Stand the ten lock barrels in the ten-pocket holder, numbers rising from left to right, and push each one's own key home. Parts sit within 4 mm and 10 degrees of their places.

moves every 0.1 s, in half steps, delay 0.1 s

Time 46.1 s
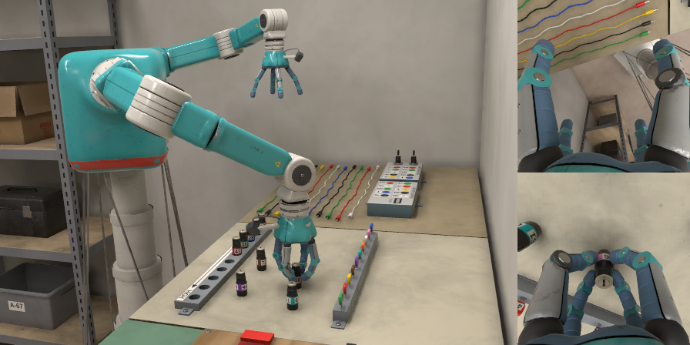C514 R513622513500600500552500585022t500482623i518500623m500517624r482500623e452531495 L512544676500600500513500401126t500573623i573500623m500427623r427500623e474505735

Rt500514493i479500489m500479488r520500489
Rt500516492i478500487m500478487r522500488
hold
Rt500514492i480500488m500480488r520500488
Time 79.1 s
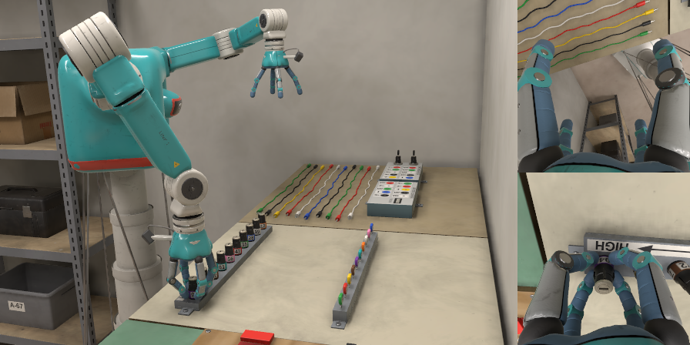C514 R462622499500600500587500549022t500483623i517500623m500518622r483500623e428504491 L512544676500600500513500401126t500573623i573500623m500427623r427500623e474505735

R497492500
R498488501
R500474500t500498500r497500500
R500454500t500499500
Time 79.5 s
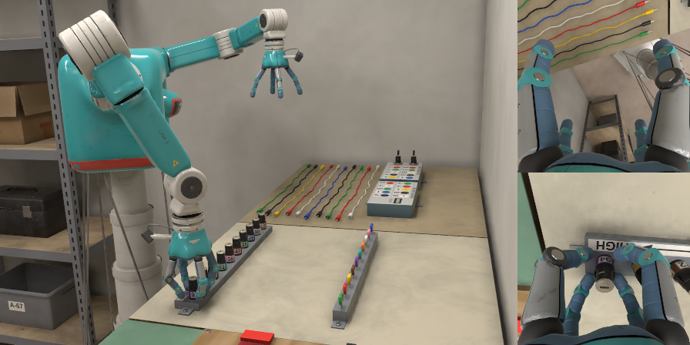C514 R462621499500600500587500549036t500475623i524500623m500525622r476500623e428503491 L512544676500600500513500401126t500573623i573500623m500427623r427500623e474505735

R515436508500492500500t500505500i496500500m500497500r504500500
R544428523500478500500t500505500
R577442534500464500500t500505500
R603472546501450502500t500503500i496500500m500496500r504500500
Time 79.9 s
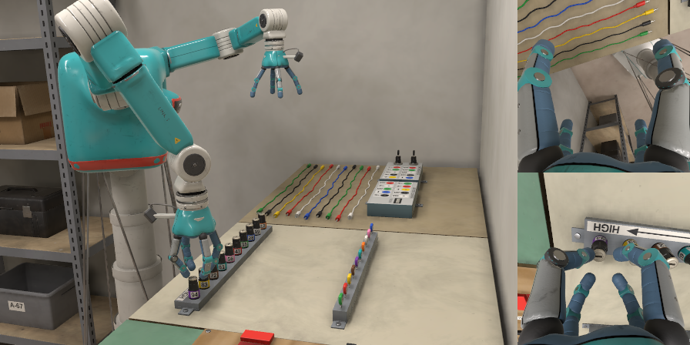C514 R466609501500600500583500556032t500478623i523500623m500524622r477500623e427494494 L512544676500600500513500401126t500573623i573500623m500427623r427500623e474505735

R618496551501442502500
R624504554500440500500t500499500i500500501m500499500r501500500e561600485
R624502554500440500500t500504498i495500498m500495498r506500498e571602497
R625500556500440500500t500501500i499500500m500498500r501500500e581598512
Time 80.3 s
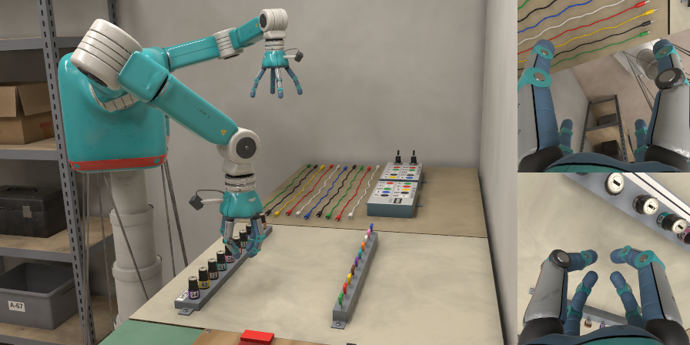C514 R490606511499600500555500583026t500481623i520500623m500520623r480500623e434509490 L512544676500600501513500401126t500573623i573500623m500427623r427500623e474505735

R621502554500442500500t500503499i495500498m500496499r504500498e590592528
R624500554500440497500t500507497i490500495m500491496r510500495e598576543
R624500554500440497500t500499501i501500501m500501501r498500501e597562554
R624500554499440498500
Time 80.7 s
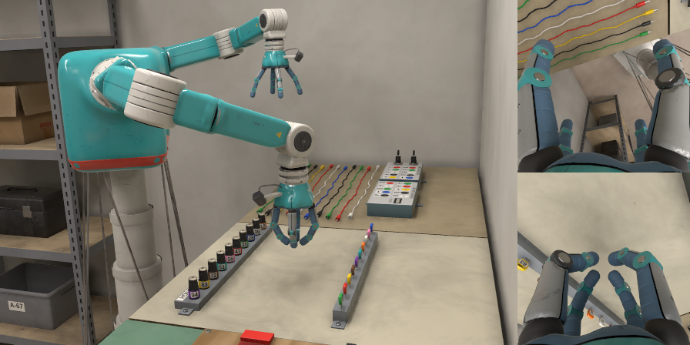C514 R517607523500600500514500599017t500485621i514500621m500515621r486500620e453529496 L512544676500600500513500401126t500573623i573500623m500427623r427500623e474505735

R622498553499440498500i506500503
R615500551500444500500
R595504542499454498500
R565514529500468497500
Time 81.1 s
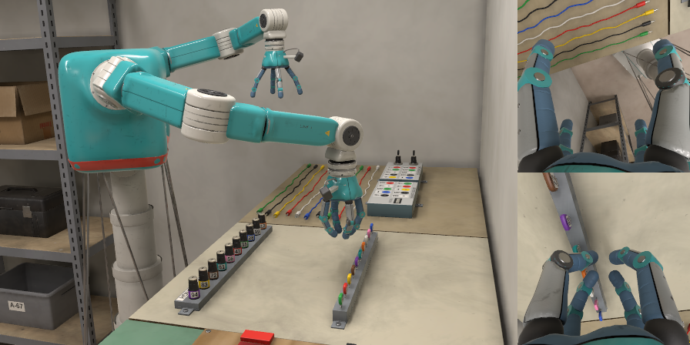C514 R542607535499600500471500596023t500482623i518500623m500518623r482500623e475539513 L512544676500600500513500401126t500573623i573500623m500427623r427500623e474505735

R536516514500480497500
hold
hold
hold
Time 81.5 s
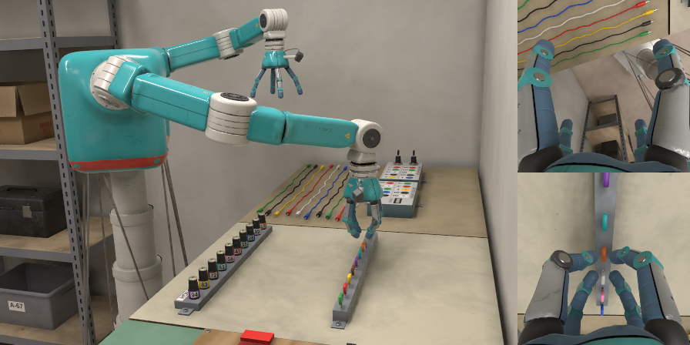C514 R552610540500600500455500590023t500482623i518500623m500518623r481500623e482541523 L512544676500600500513500401126t500573623i573500623m500427623r427500623e474505735

hold
hold
R499498498
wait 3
R496510501
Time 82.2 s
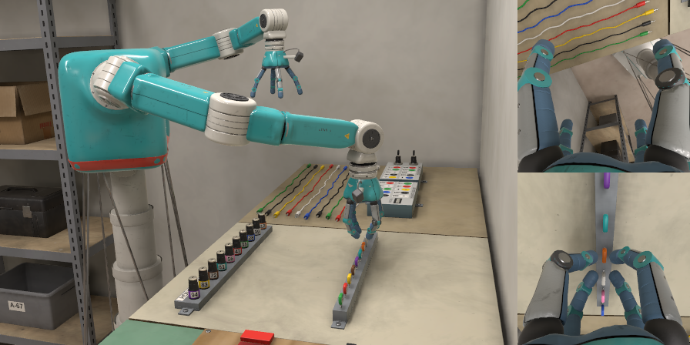C514 R552610539500600500456500590023t500482623i518500623m500518623r481500623e482541523 L512544676500600500513500401126t500573623i573500623m500427623r427500623e474505735

R497524503t500504500i496500500m500497500r503500500
R498532501t500505500m500496500r504500500
R500528500t500505500i495500500m500496500r504500500
R497516500t500504500i495500500m500496500r505500500
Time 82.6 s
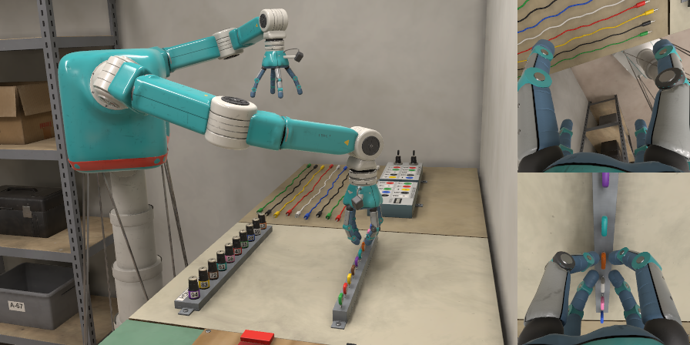C514 R552615540500600500456500590019t500485623i516500623m500517623r483500623e482544524 L512544676500600500513500401126t500573623i573500623m500427623r427500623e474505735

R497504500t500501500i499500500m500499500r501500500
Rt500506497i492500496m500492496r508500496
Rt500511494i485500491m500485492r515500492
Rt500513493i482500490m500483490r517500490
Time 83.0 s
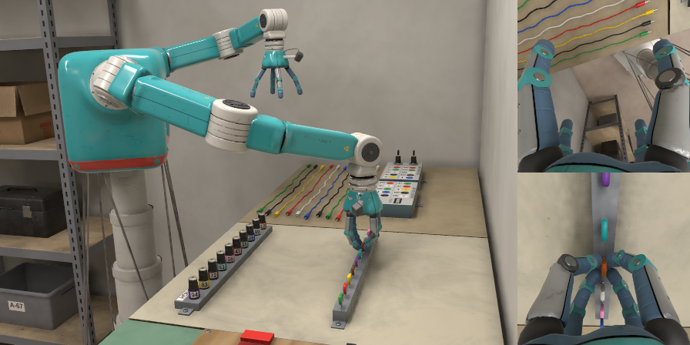C514 R552617540500600500456500590011t500489623i512500623m500513622r487500622e482545525 L512544676500600500513500401126t500573623i573500623m500427623r427500623e474505735

Rt500512493i483500490m500484491r516500491
Rr515500491
R498496501t500511494i485500491m500486492r514500492
Rt500510494
